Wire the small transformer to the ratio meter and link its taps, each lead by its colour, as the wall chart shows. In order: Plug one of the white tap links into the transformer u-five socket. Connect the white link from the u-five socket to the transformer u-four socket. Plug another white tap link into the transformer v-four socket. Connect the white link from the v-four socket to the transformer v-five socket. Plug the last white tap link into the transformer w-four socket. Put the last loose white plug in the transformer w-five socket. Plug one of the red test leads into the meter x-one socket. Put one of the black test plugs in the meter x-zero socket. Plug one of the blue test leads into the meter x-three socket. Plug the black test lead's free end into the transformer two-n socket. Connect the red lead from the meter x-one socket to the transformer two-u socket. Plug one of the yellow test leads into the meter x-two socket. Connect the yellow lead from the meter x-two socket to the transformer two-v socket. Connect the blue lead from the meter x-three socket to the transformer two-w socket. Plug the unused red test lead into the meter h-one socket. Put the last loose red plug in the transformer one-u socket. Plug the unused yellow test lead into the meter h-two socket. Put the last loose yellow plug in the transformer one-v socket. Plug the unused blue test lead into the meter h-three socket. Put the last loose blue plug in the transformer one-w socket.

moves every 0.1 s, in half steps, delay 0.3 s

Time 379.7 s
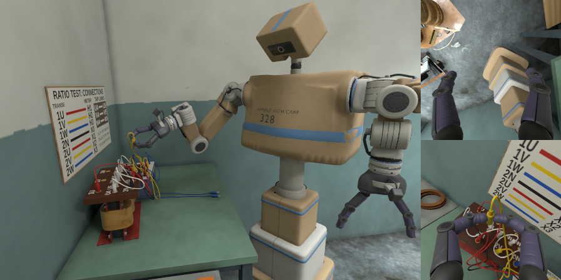C513 R427547455417535456445468578006t500487629i500510630e485569521 L598586377500600500404500528126t500575646i500426647e643504355

R468496532483532471500
R462500527487526477500
R455504515491518482500
R448504505494512488500t500515490i500477484
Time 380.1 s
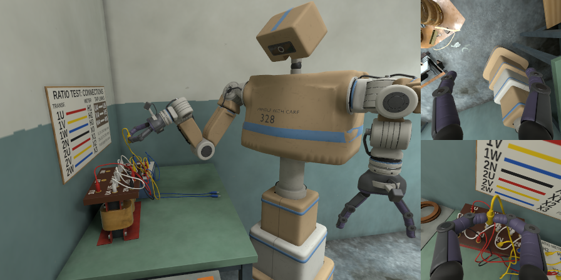C513 R422546460416544470461488591007t500487629i500510630e490570509 L598586377500600500404500528126t500575646i500426647e643504355

R445506496t500515489i500476483
R444508490t500516488i500475482
R445512489
R449516489e457468555
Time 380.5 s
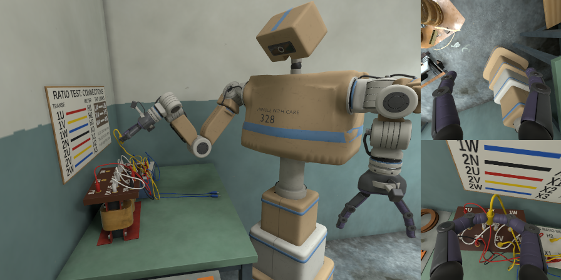C513 R412547463419555478473500596007t500487630i500510630e485565505 L598586377500600500404500528126t500575646i500426647e643504355

R458526491e470474555
R466536493e480482550
R476546496e489490544
R485552497t500517488i500474480e497498537
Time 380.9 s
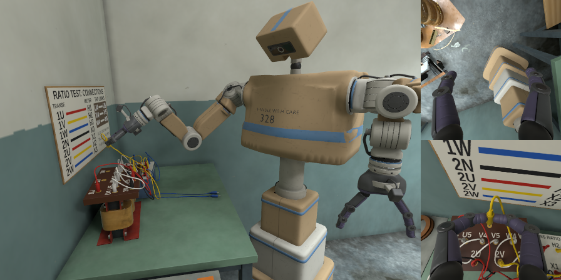C513 R400551460419555479475500597007t500487630i500510630e474558515 L598586377500600501404500528126t500575646i500426647e643504355

R491550499e501500527
R493548500e502502521
R497544501t500516489i500475482e504504515
R499542502500500500500t500513492i500480487e505504511
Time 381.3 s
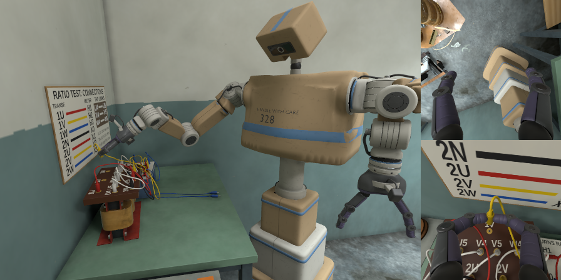C513 R394560459419555479475500597007t500487630i500510630e472556524 L598586377500600501404500528126t500575646i500426647e643504355

R499532502t500510494i500484491e503502507
R500524500t500509495i500486492e502502504
R502514501e503504499
R502508501e505506496
